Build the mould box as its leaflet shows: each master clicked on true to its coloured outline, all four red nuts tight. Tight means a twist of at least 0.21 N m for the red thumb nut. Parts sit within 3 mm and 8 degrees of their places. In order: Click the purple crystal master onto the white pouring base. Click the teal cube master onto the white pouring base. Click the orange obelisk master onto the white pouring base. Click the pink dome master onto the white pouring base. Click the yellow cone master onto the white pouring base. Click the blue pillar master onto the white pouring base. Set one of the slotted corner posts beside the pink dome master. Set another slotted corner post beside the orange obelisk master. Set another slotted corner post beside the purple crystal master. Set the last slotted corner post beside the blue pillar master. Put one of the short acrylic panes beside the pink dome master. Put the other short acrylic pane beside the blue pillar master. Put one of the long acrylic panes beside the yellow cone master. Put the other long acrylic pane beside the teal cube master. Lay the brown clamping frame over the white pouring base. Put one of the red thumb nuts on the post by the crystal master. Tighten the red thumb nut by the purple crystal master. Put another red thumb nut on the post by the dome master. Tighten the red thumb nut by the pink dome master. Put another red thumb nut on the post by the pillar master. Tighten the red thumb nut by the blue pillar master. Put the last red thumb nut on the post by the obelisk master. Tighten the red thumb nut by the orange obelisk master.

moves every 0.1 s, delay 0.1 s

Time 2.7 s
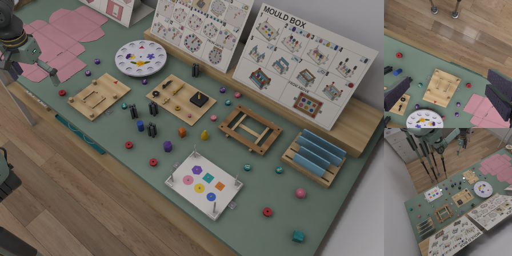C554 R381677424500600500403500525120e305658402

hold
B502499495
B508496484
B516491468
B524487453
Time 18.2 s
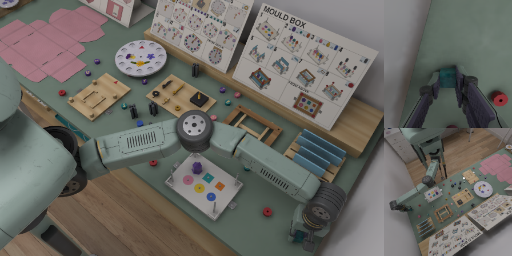C554 R577742331500600500405500531024e500678378

R498480501500499500500
R489481508500492500500
R478477517500485500500
R470479523500482500500
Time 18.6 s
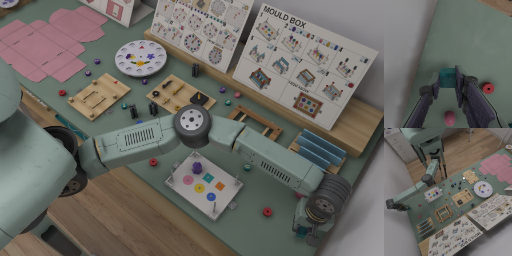C554 R575732332500600500404500527024e498672380

R466485525500482501500
R465490526500482501500e476481538
R464491527499482501500e474481536
R465492526499482501500e473486534
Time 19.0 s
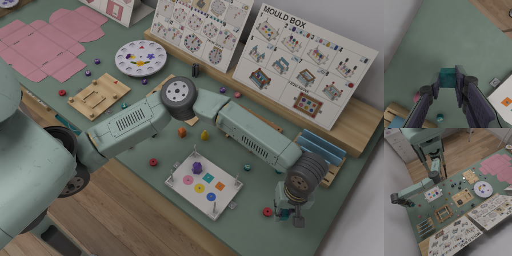C554 R561725342501600500400501501024e489664397

R465493526500481501500e475498534
R464493527500481501500e473500534
R465493526500482501500e471497531
R464493527500481502500e471503531
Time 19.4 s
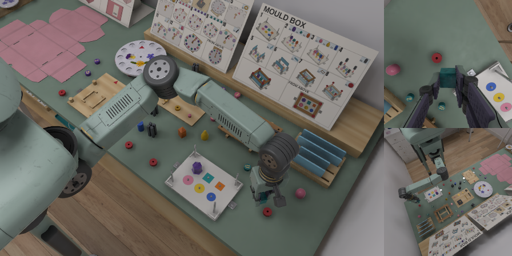C554 R546721353501600500403501474024e477660412

R465493526500482502500e470504529
R465493526500482501500e467498526
R464492526500481501500
R464493527500481501500
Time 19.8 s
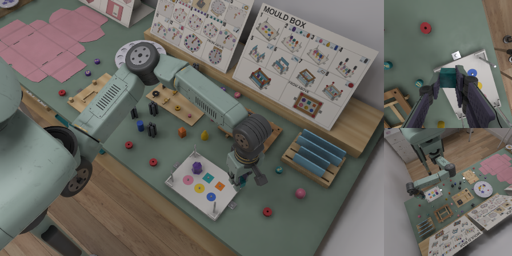C554 R531718364500600500414501449024e463660424

R465497527500482501500e464508524
R466505525500482501500e466516523
R470515522500483501500
R482530513500489501500
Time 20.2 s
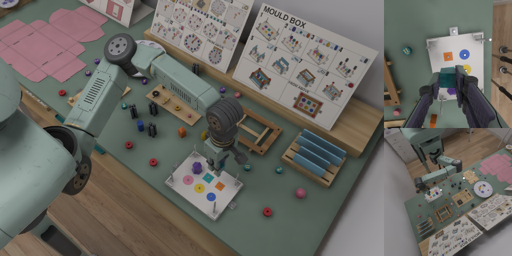C554 R516717376500600500431500427024e447662434

R494542505
R499540501
R500529500
R500516500
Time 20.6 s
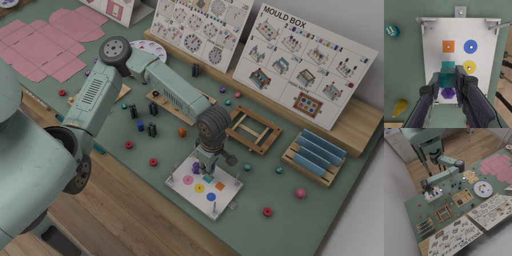C554 R511732379499600500439500421024e443668438

R500509500
R500504500
hold
hold
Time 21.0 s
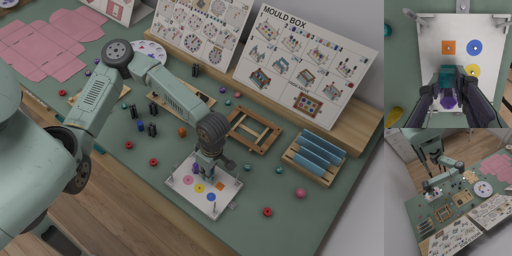C554 R511737379499600500438500421024e443670438

R500503500
R499506500
R499508499
R500509499
